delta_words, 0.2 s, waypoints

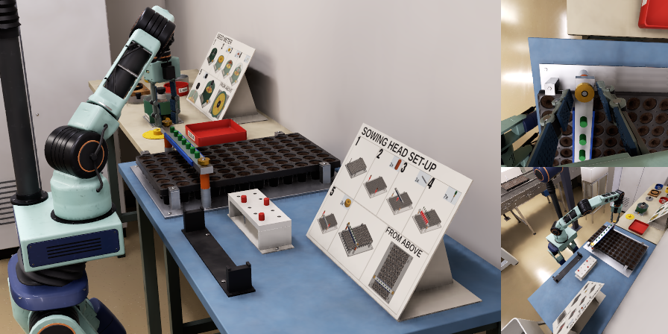R -275 624 2208, 2 100 1, 79 -2 61, 44. Base. Camera 1656, -1 34 94, 100 4 0

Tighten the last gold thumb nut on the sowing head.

R right 0 ccw 26 B500500500
